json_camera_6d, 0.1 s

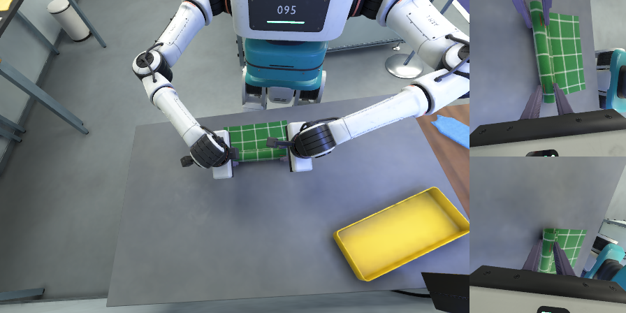R -3 4 743, 23 6 97, -9 -99 8, 30. L 164 -12 730, -5 9 99, -9 -99 8, 30. Base. Camera 694, -11 -44 -89
{"right": {"position": [-0.003, 0.004, 0.743], "rotation": [-0.970, 0.102, 0.222, -0.085, -0.993, 0.081], "gripper": 0.030}, "left": {"position": [0.164, -0.012, 0.730], "rotation": [-0.994, 0.088, -0.062, -0.093, -0.992, 0.083], "gripper": 0.030}, "base": [0.000, 0.000, 0.000]}

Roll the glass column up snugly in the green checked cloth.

{"right": {"position": [-0.004, 0.000, 0.744], "rotation": [-0.966, 0.139, 0.218, -0.062, -0.943, 0.328], "gripper": 0.026}, "left": {"position": [0.164, -0.016, 0.731], "rotation": [-0.997, 0.053, -0.052, -0.068, -0.942, 0.328], "gripper": 0.026}, "base": [0.000, 0.000, 0.000]}
